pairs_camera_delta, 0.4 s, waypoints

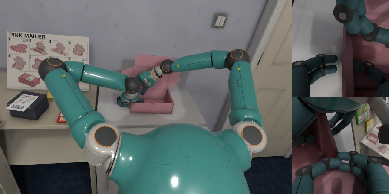R -78 -39 1035, -77 45 45, -61 -71 -34, 0, tips 0 -6 128, 12 2 130, -12 2 130. L -90 37 1028, -14 37 92, 99 3 14, 28, tips 0 32 130, 12 -14 130, -12 -14 130. Base. Camera 627, 11 -83 -55

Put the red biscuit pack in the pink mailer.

R: position x=+0 y=-1 z=+0 grip=+1 thumb thumb_x=+0 thumb_y=+1 thumb_z=+0 index index_x=+0 index_y=+0 index_z=-1 middle middle_x=+0 middle_y=+1 middle_z=+0 | L: position x=+5 y=+0 z=+1 grip=-2 thumb thumb_x=+0 thumb_y=-9 thumb_z=+0 index index_x=+0 index_y=-8 index_z=+0 middle middle_x=+0 middle_y=-8 middle_z=+0 | base forward=+0 left=+0 turn_left=+0.0
